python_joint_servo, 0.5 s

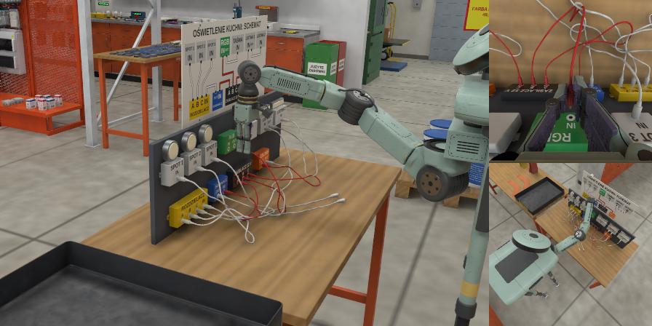R joints 29 115 -88 59 111 -103 33, 841 35 204, 2 1 -100, 0 100 1, 10. Torso joints 576. Base. Camera 129 1572 729, 40 -86 -32, -90 -43 3
arm.servo_j([0.504, 2.009, -1.534, 1.024, 1.929, -1.804, 0.574])
arm.gripper.move(0.010)
torso.move(0.576)
base.move(0.000, 0.000, 0.000)

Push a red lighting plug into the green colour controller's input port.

arm.servo_j([0.488, 1.997, -1.542, 1.003, 1.906, -1.790, 0.561])
arm.gripper.move(0.000)
